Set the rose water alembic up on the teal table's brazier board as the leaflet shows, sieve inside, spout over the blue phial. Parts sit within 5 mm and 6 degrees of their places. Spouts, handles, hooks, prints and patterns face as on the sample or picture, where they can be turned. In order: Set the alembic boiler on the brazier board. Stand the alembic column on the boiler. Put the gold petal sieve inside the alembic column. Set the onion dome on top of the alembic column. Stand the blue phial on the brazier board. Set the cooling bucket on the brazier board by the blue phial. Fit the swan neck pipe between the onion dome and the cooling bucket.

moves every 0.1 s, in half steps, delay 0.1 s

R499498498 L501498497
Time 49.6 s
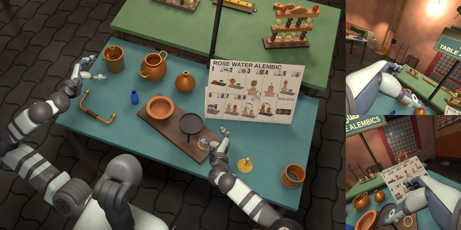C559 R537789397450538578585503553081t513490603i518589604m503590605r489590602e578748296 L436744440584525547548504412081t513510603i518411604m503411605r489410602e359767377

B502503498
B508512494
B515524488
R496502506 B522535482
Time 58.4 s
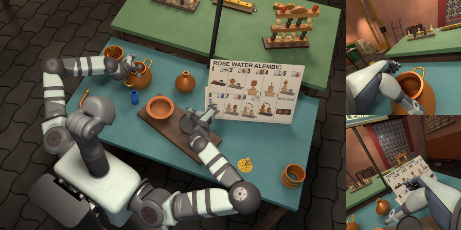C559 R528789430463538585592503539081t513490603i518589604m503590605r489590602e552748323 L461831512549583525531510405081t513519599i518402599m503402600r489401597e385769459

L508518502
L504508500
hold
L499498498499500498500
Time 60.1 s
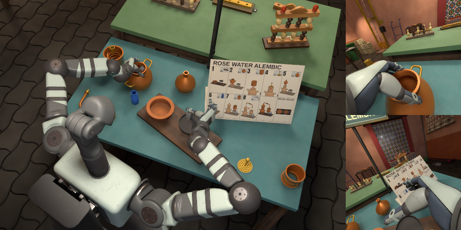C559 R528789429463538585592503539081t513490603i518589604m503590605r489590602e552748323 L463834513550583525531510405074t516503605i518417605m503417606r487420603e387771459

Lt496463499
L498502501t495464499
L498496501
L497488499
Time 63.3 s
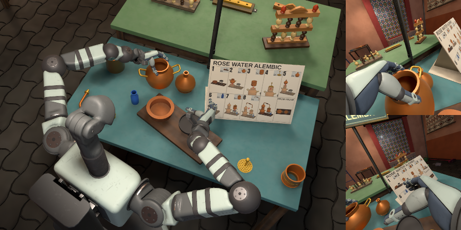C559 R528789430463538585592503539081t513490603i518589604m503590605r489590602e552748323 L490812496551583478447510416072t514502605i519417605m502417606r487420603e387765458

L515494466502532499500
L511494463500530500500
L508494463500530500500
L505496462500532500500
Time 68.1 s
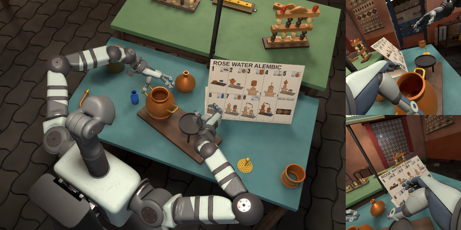C559 R536792425464540584592503538067t513499604i518578605m503579605r490580602e554754316 L486814468518582446402513487081t512529592i517395596m503392593r490392591e390767459

R587528451493502497500t500511500i500489500m500489500r500489500 L447450571i500495495
R590528449492504495500t500512500i500489500m500489500r500489500 L436462580i500496495
R588528448491504493500t500503500i500496500m500495500r500495500 L433476579i500497496
R588530448490502494500t501511498i500494499m500497499r500495500 L435486574i500501499
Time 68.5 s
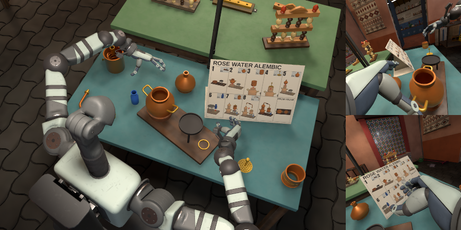C559 R555799415467545583593502536041t513513604i518566605m503566605r490566602e555772299 L474805484518582446402513487081t513531589i517392593m503390591r489389588e390762458

R589528450490502494500t500499500i500498500m500499500r500499500 L443490564500500500500i500501499
R589528450490504494500t500502500i500496500m500495500r500496500 L459492548i500500498
R589528450490504494500t500502500m500499500 L473494530i501495495
R590528449490504494500t501521496i500489498m500495499 L487496513
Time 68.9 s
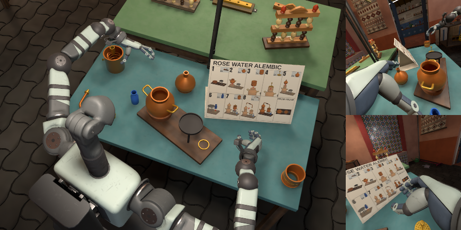C559 R575806404471552580594501534035t513515604i518562605m503563605r490563602e552785290 L463803497518582445402513487081t513531589i517393594m503390591r489389588e393762458

R590528449488504495500t499500500i500499500m500499500 Li501497496
R589530450488504495500t500501500i500498500
R587530451490504494500t499492502i500505501m500500501 Li500500499
R588530452491504496500
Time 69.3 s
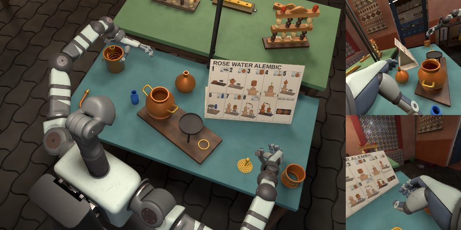C559 R596813393474560576595501531026t513521604i518558605m503561605r490561602e551788288 L462803498518582446402513487081t513531589i518390590m503390591r489389588e394762458

R588530452491504496500i500502500
R588530452490504494500
R586532453490504494500
R587534455491504496500
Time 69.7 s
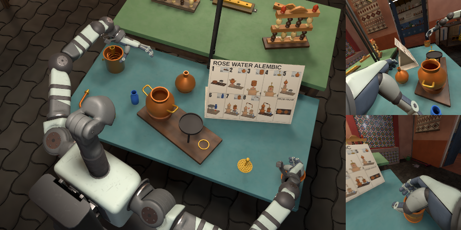C559 R616821382478566572596500529030t512518605i518560605m503561606r490561602e552785291 L463803498518582446402513487081t513531589i518390590m503390591r489389588e394762458

R587534458493504497500
R579532465493504497500
R566530470493502497500
R546522480496502498500
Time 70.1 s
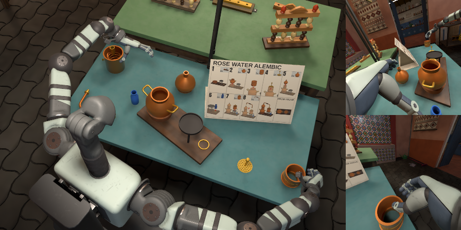C559 R635829374481570568596501527030t512518605i518560605m503561606r490561602e557778302 L463803498518582446402513487081t513531589i518390590m503390591r489389588e394762458

R530514487
R512504493
R502500496
hold
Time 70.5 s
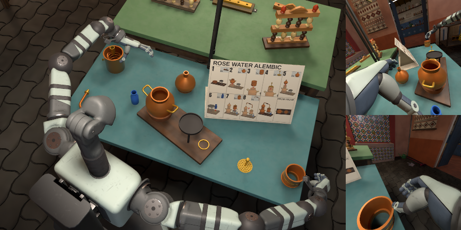C559 R641832371481571568597500526030t512518605i518560605m503561606r490561602e560780310 L463803498518582446402513487081t513531589i518390590m503390591r489389588e394762458

R497496499499500498500
hold
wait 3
R496496498
R493494497 L495500499
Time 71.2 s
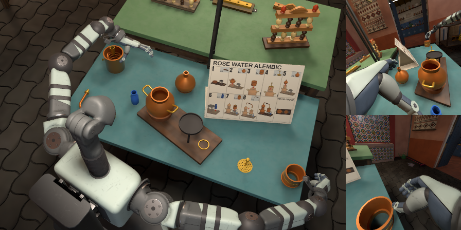C559 R641832371482572567597500526030t512518605i518560605m503561606r490561602e560780310 L463803498518582446402513487081t513531589i518390590m503390591r489389588e394762458

hold
hold
hold
R495506508
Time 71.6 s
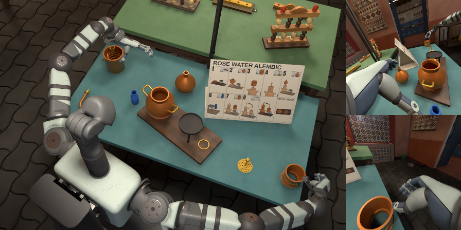C559 R641832370482572567597500526030t512518605i518560605m503561606r490561602e559780309 L462803498518582446402513487081t513531589i518390590m503390591r489389588e394762458

R492516514500502500500
R490526522501502502500
R488532526
R488536526
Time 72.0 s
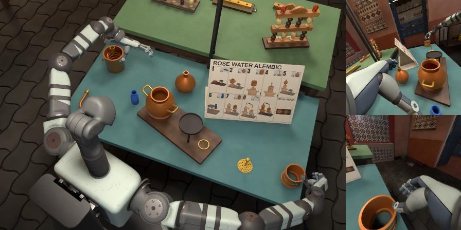C559 R640835374482571568597500525030t512518605i518560605m503561606r490561602e560781311 L462803498518582446402513487081t513531589i518390590m503390591r489389588e394762458

R489534525
R490528522
R493520516
R493510509
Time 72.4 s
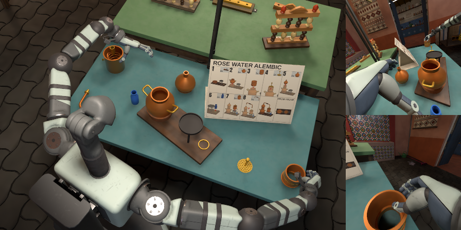C559 R638843379482571568597501525030t512518605i518560605m503561606r490561602e561784314 L462803498518582446402513487081t513531589i518390590m503390591r489389588e394762458

hold
hold
hold
Rt500503500i500499500m500498500r500498500
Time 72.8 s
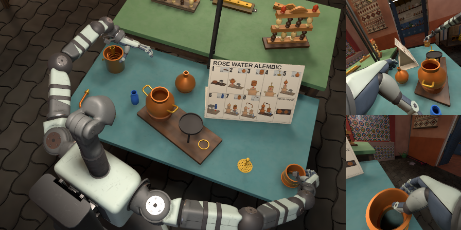C559 R638845380482571568597501525030t512518605i518560605m503561606r490561602e561785315 L462803498518582446402513487081t513531589i518390590m503390591r489389588e394762458

Rt500506500i500496500m500494500r500495500
Rt500506500r500495500
Rt500505500i500496500m500494500r500495500
Rt500505500i500496500m500494500r500495500
Rt500505500i500496500m500494500r500495500
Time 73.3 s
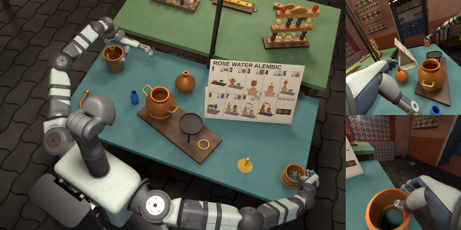C559 R638845380482571568597501525018t512525605i518556605m503554606r490555602e561785315 L462803498518582446402513487081t513531589i518390590m503390591r489389588e394762458

Rt500505500i500496500m500494500r500495500
Rt500505500i500496500m500494500r500494500
Rt500505500i500496500m500499499r500494500
Rt500505500i500495500r500494500
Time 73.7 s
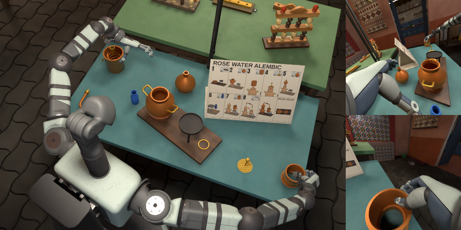C559 R638845380482571568597500525007t513530605i518551605m503548606r490549602e561785315 L462803498518582445402513487081t513531589i518390590m503390591r489389588e394762458

Rt500506500i500495500r500494500
hold
Rt501510496i500495498m500496499r500499500
Rt503524487i499487494m500492497
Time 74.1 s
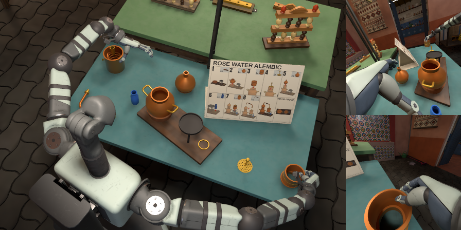C559 R638845380482571568597501525002t513534605i518548606m503549605r489543603e561785315 L462803498518582446402513487081t513531589i518390590m503390591r489389588e394762458

Rt505535477i499480489m501489495r500498499
Rr501496498
Ri499479489m501489495r501493496
R499496498
Rr501494497
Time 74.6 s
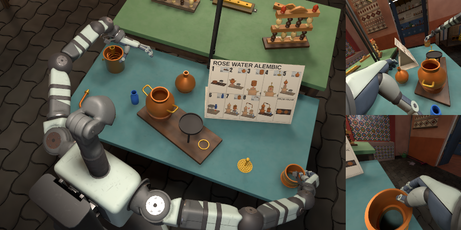C559 R638845380482571568597500525000t513537604i517547605m505547605r489542602e561785315 L462803498518582446402513487081t513531589i518390590m503390591r489389588e394762458

R497490499r501496498
R497482499
R497470499
R497460499
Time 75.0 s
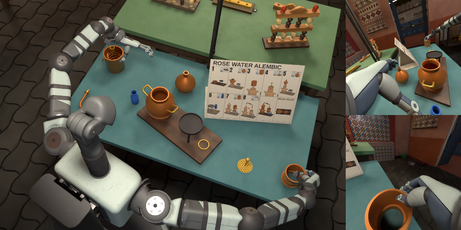C559 R638844380482571568597500525000t513536604i518547605m505547605r490543602e561784315 L462803498518582445402513487081t513531589i518390590m503390591r489389588e394762458

R497456499
R496464498
R496476498499502503500t505534478i499481490m499489494
hold
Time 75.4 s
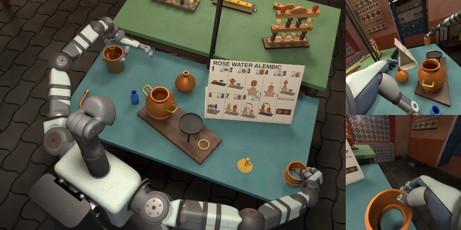C559 R638836380482571568597500525000t513536604i518547605m505547605r490543602e560780313 L462803498518582446402513487081t513531589i518390590m503390591r489389588e394762458

R497494499500500500500
hold
hold
R495482499
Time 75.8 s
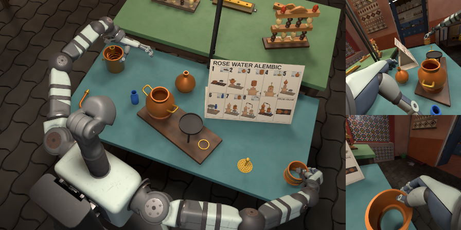C559 R638836380482571568597501524000t512536604i516547605m503547605r490543602e560780313 L462803498518582446402513487081t513531589i518390590m503390591r489389588e394762458

R493470500
R488458503
R482446509499498503500
R468436517
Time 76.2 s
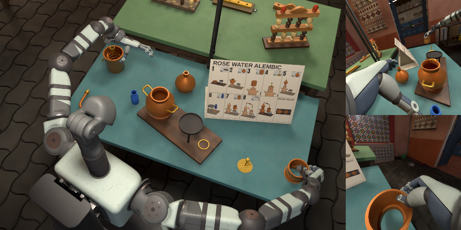C559 R637830381482571568597501525000t512536604i516547605m502547605r490543602e560777311 L462803498518582446402513487081t513531589i518390590m503390591r489389588e394762458

R454432525500498500500e489476474
R438434532500496500500e489486469
R424438541e490486476
R416446547498496501500
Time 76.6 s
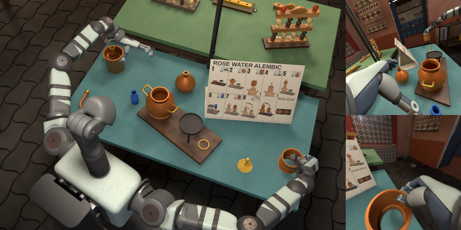C559 R626817388480571567596501527000t512536604i516547605m502547605r489543602e557773304 L462803498518582445402513487081t513531589i518390590m503390591r489389588e394762458

R414454551499496503500
R412460552501496502500
R411464550501494502500
R411468550
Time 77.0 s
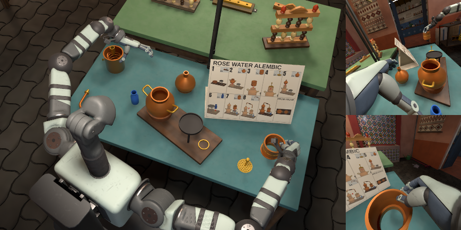C559 R607808399478572566595502530000t512536604i516547605m502547605r489543602e555770301 L462803498518582445402513487081t513531589i518390590m503390591r489389588e394762458

R409470554498496501500
R407476555498494501500
R409476554501494502500
R408478552501494502500
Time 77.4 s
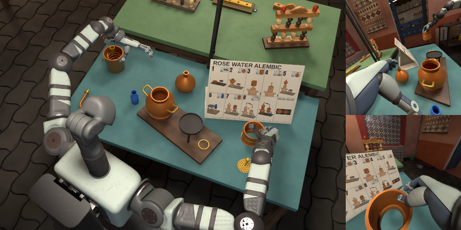C559 R587803411476572565594502533000t512536604i516547605m502547605r489543602e555764305 L462803498518582445402513487081t513531589i518390590m503390591r489389588e394762458

R408482552499494503500
R409484554499494503500e496460556
R409484554e495462561
R408486552501494502500e488458565
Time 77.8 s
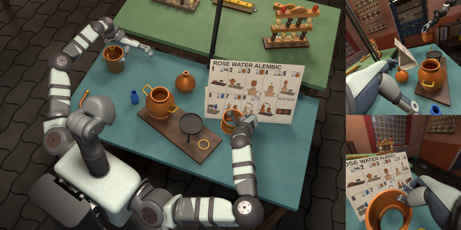C559 R567799424472572564593503537000t512536604i516547605m502547605r489543602e554755314 L462803498518582445402513487081t513531589i518390590m503390591r489389588e394762458

R408488552m502488493r501496498e482456571
R408488552498496501500
R408488552498494501500
R409490554501494502500
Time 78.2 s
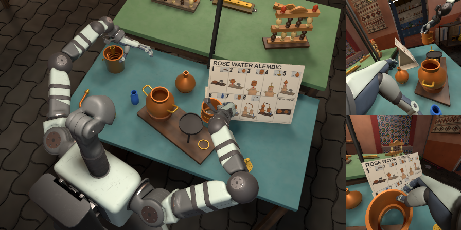C559 R547797436470572562591503541000t512536604i517546604m507547604r490544602e550745329 L462803498518582445402513487081t513531589i518390590m503390591r489389588e394762458

R408492552501496502500
R410494551499496503500i500482491m497487493
R410494551499496503500
R410496551500496500500
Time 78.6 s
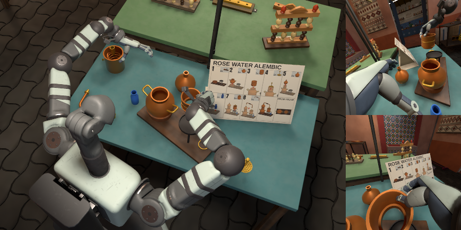C559 R527797448467572561590504544000t512536604i517546604m507547604r490544602e541738346 L462803498518582445402513487081t513531589i518390590m503390591r489389588e394762458

R410496551500496500500e446494577
R415496548501496502500
R423500543
R437500535500498500500t507534478i500483491m497486492
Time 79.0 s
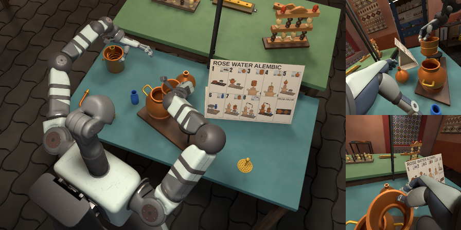C559 R507797460466572560589504546000t512536604i517546604m507547604r490544602e529735363 L462803498518582445402513487081t513531589i518390590m503390591r489389588e394762458

R448502526498498501500
R464502517
R478502511501498502500i500482491m500488493
R489498504
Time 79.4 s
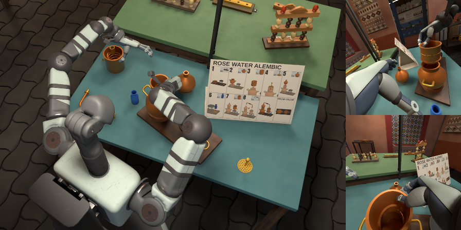C559 R497798466465573559588504547000t512536604i516546604m503547604r490543602e519735372 L462803498518582445402513487081t513531589i518390590m503390591r489389588e394762458

hold
R500496496i499483491m502489494
hold
hold
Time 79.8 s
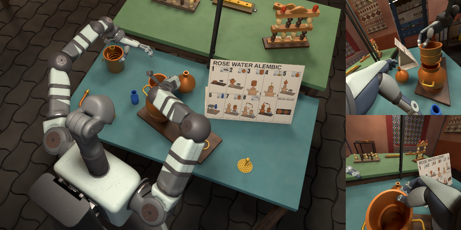C559 R496798467465572559588504548000t512536604i518546605m503547604r490543602e518736373 L462803498518582445402513487081t513531589i518390590m503390591r489389588e394762458

hold
Ri498484492m500487493
R503498493
hold
hold
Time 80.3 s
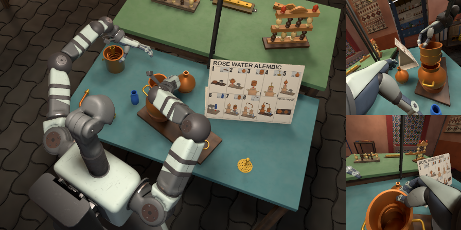C559 R496798467465572559588504548000t513536604i519546604m504547604r490544602e518736373 L462803498518582445402513487081t513531589i518390590m503390591r489389588e394762458

hold
R503500498497500502500
R505502501494500506500
R505504501492500507500
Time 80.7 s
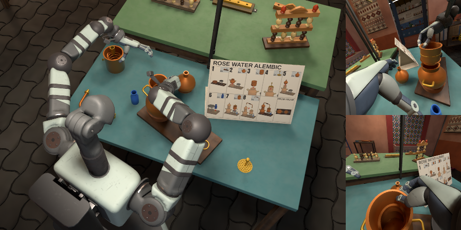C559 R496799467464573558588505548000t513536604i519546604m504547604r490544602e519736373 L462803498518582445402513487081t513531589i518390590m503390591r489389588e394762458

R504506500492500507500
R503512498
R502514496
R501514497498502501500
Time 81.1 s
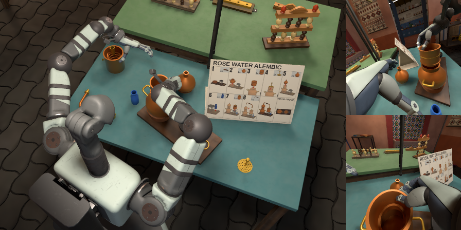C559 R497801468461574555587510547000t513536604i519546604m504547604r490544602e520738374 L462803498518582445402513487081t513531589i518390590m503390591r489389588e394762458

R501514497
R500514496
R500512496
R500506496
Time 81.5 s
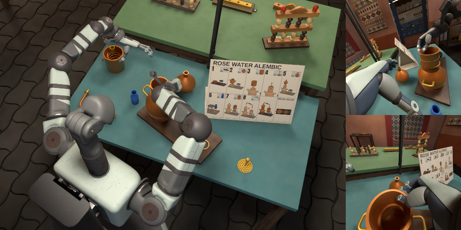C559 R497805468462575555588511546000t513536604i519546604m504547604r490544602e520739375 L462803498518582445402513487081t513531589i518390590m503390591r489389588e394762458

R500502496
hold
hold
hold
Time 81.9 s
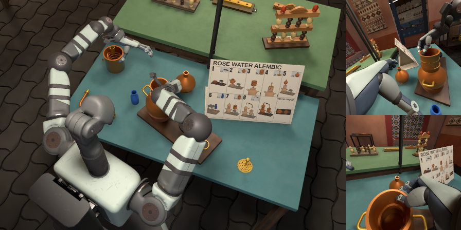C559 R497806468462574555588511546000t513536604i519546604m504547604r490544602e520740376 L462803498518582445402513487081t513531589i518390590m503390591r489389588e394762458

Rt505527485i498488495m500490495r500496498
R502500496t502510496i499496498m500497498r500499499 L501498497
Rt500499500i500501500m500501500r500501500
hold
Rm500501500r500502500
Rt500500499i500501500m500501500
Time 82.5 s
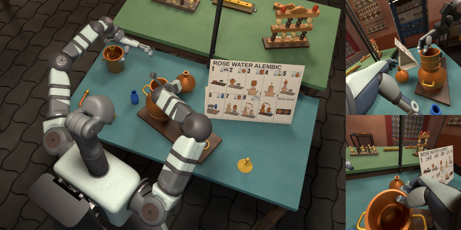C559 R497807468462574555588511546002t513533605i519547605m504548604r490544602e520740376 L462803498518582445402513487081t513531589i518390590m503390591r489389588e394762458

R501498497
R503490493t500497499i501504500m500504500r500504500
R507480489t500490500i500508500m500508500r500509500
R516468476t500485500i499512501m500511501r500512500
R525458464i499511501m499510501r500512501
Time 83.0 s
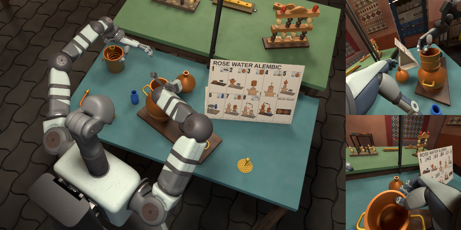C559 R498805467462574555588511546010t513530604i519551605m504552604r490549602e521739374 L462803498518582445402513487081t513531589i518390590m503390591r489389588e394762458

R542466449t500493500i499506500
R560486436i499501500m499502500
R573504431502500499500e567508432
R578514428501500497500m500499500e569518431
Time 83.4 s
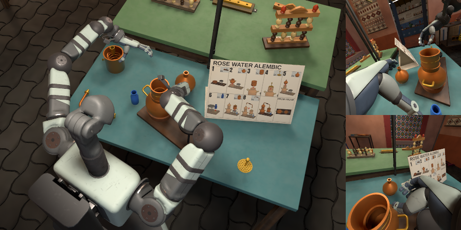C559 R507799457462574555588511547031t513518604i518561605m503561605r490560602e529735362 L462803498518582445402513487081t513531589i518390590m503390591r489389588e394762458

R576520429
R575520430500502496500
R574522428
R574524428500502496500
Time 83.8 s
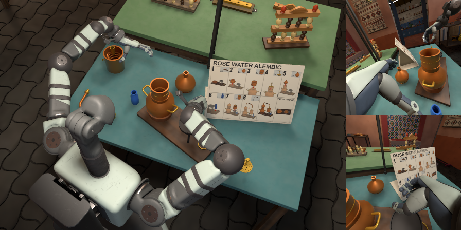C559 R524803441464575555588509546031t513518604i517560605m503561605r490561602e542739346 L462803498518582445402513487081t513531589i518390590m503390591r489389588e394762458

R576528429500502496500
R577528431499502494500e540554418
R576528432499502494500
R573530431500504496500
